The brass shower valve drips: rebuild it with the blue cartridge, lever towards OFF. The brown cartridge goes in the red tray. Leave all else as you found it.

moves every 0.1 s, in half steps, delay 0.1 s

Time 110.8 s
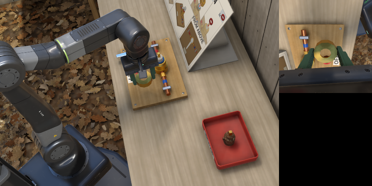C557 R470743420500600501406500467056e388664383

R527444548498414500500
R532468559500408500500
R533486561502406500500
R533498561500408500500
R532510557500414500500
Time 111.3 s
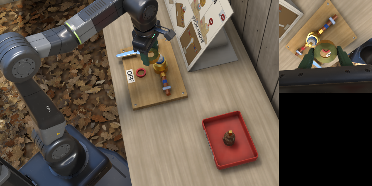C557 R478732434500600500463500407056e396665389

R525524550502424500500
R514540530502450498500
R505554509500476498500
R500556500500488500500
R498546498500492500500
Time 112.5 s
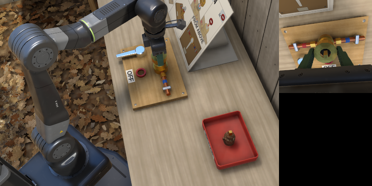C557 R483748443500600500515500401056e405667398

R498504498
R498506498
R498506500
R498504500
R498504500
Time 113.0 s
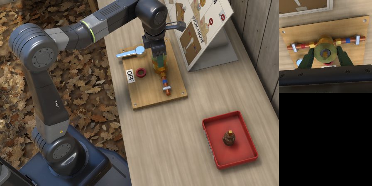C557 R483750443500600500515500401056e405667399

R498506498
R498506498
R498506500
hold
hold
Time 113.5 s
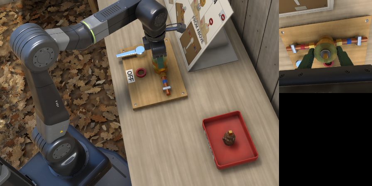C557 R483752443500600500515500401056e406668399

R498502498500548500500
R498502498500596500500
R498502498500612500500
R498502498500614500500
R498502498500614500500
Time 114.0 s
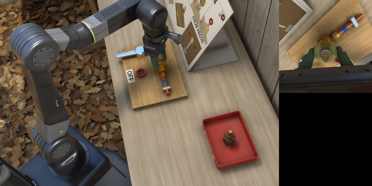C557 R483752443500600500449500414055e406668399

R498502498500614500500
R498502498500614500500
R498502498500614500500
R498502498500614500500
R498502498500614500500
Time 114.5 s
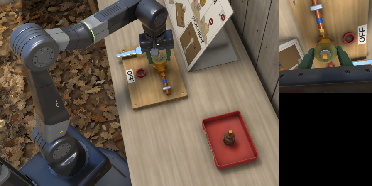C557 R483752443500600500400500505055e406668399

R498502498502614500500
R498502498502614500500
R498502498500614500500
R498502498500614502500
R498502498502614502500
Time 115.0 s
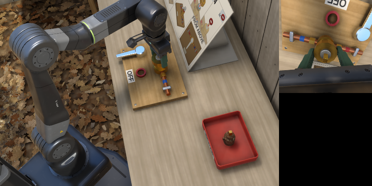C557 R483752443501600500458500591055e406668399

R498502498502614500500
R498502498502614500500
R498502500502614500500
R498502500502614500500
R498502500502614500500
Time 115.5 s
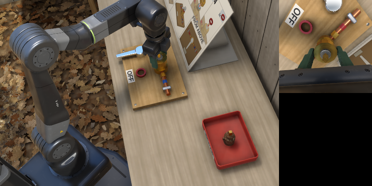C557 R483752443500600500561500579055e406668399

R498502500502614500500
R498502500502614500500
R498502500502614500500
R498502500500606500500
R498502500500566500500
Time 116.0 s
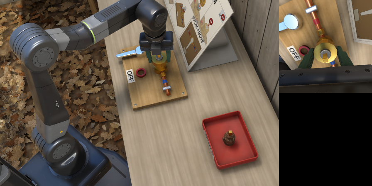C557 R483752443500600500599500483056e406668399

R498502500500524500500
hold
hold
R498498500
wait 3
R498500500500500500510
R498500500500500500509
hold
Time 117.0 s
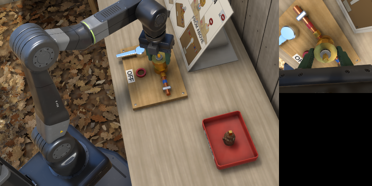C557 R483752443500600500593500465055e406668399

hold
R500498500500496500500
R500500498500460500500
R498502498500416498500
R498502500500394498500
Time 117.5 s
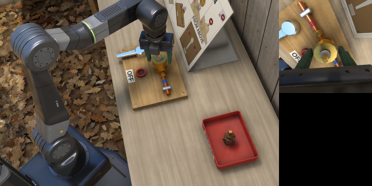C557 R483752443500600500599500486065e406668399

R498498500500388500500
R498498500500388500500
R498500498500388500500
R498500498500386500500
R498498500500386500500
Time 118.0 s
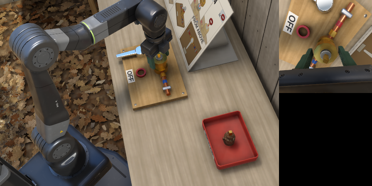C557 R483752443500600501559499581065e406668399

R498498500500388500500
R498498500500388500500
R500500498500388498500
R500500498500388498500
R498498500498388500500
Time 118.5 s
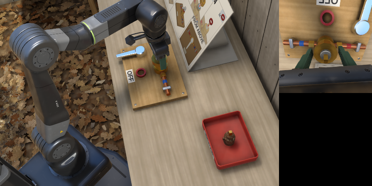C557 R483753443500600501456499590065e406668399

R498498500498386500500
R498500500500386500500
R498500498500388500500
R498498498500388498500
R498498500500388498500
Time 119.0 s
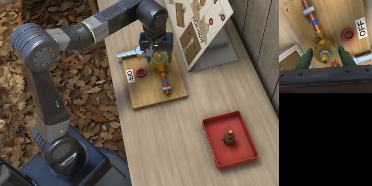C557 R483752443500600500400500502065e406668399

R498498500500388500500
R500500500500388500500
R500500500500386500500
R498498500500386500500
R498498500500388498500
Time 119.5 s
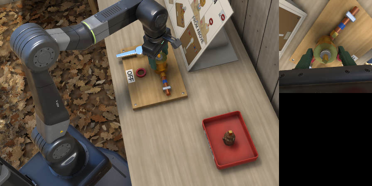C557 R483752443500600500452500412065e406668399

R498498498500392498460
R498500498500426500460
R500500500500472500460
hold
R498498498500500500490
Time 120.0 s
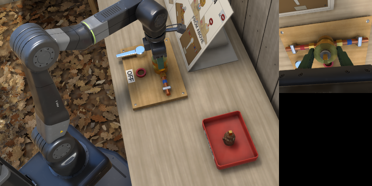C557 R483752443500600500516500401055e406668399

R498498498500500500490
R498498498500504500490
R498498498500540500500
R498498498500584500500
R498498498500608500500
R498498498500612500500
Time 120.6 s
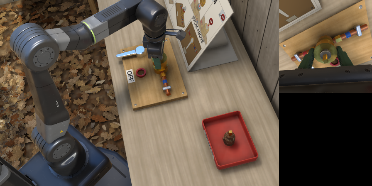C557 R483753443500600500473500404055e406668399

R498498498500612500500
R498498498500612500500
R498498498500614500500
R498498498500614500500
R498498498500612500500
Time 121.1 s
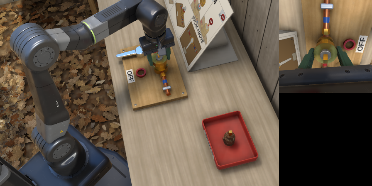C557 R483753443500600500402500480055e406668399

R498498498500612500500
R498498498502612500500
R498498498502614500500
R498498498500614500500
R498498498500612500500
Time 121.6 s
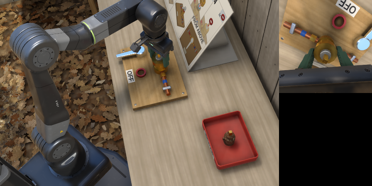C557 R483753443500600500437500577055e406668399

R498498498502612500500
R498498498502612500500
R498498498502614500500
R498498500502614500500
R498498500502612500500
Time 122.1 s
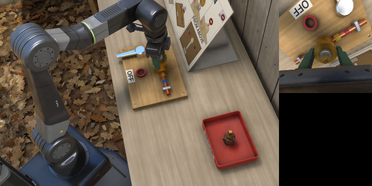C557 R483753443500600500539500592055e406668399

R498498500502612500500
R498498498502612500500
R498498498502612500500
R498498498502614500500
R498498500502610500500
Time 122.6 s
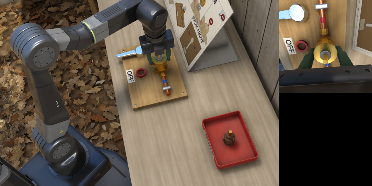C557 R483753443500600500600500508055e406668399

R498498500500574500500
R498498500500528500500
hold
hold
R498498498500500500510
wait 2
